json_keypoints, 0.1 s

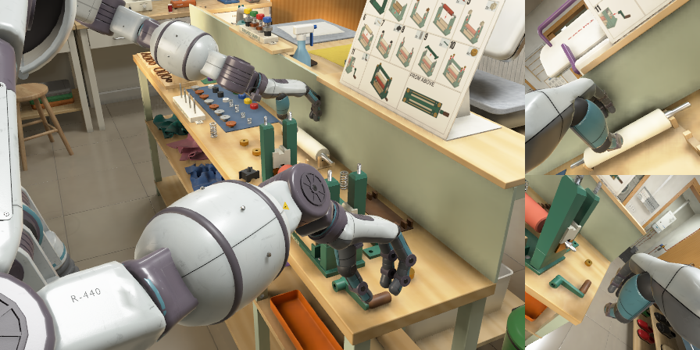R 495 -429 94, 16 -17 -97, 99 7 15, 25, tips 21 35 153, 30 80 155, 5 80 154. L 711 275 90, 38 0 -93, -93 -1 -38, 51, tips 21 -23 153, 30 -94 154, 5 -93 155. Base. Camera 77 -1002 672, 32 82 -47, 92 -38 -4
{"right": {"points": [475.4, -409.2, 210.2, 473.0, -431.1, 90.2, 517.0, -427.9, 97.0], "thumb": [21.4, 35.3, 153.1], "index": [29.7, 80.3, 154.6], "middle": [5.5, 80.4, 154.3]}, "left": {"points": [666.1, 274.6, 201.5, 678.8, 274.4, 77.1, 744.1, 274.8, 103.8], "thumb": [21.3, -22.5, 153.4], "index": [30.0, -93.7, 154.1], "middle": [5.4, -93.4, 154.9]}, "base": [0.0, 0.0, 0.000]}

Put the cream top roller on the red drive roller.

{"right": {"points": [475.6, -409.2, 210.0, 473.0, -431.2, 89.9, 517.3, -427.9, 96.8], "thumb": [22.1, 34.8, 153.5], "index": [30.1, 80.3, 153.9]}, "left": {"points": [666.4, 274.6, 189.7, 678.5, 274.4, 65.1, 744.3, 274.7, 91.7], "thumb": [21.4, -22.6, 153.4], "middle": [5.6, -93.6, 155.1]}, "base": [0.0, -0.1, 0.000]}
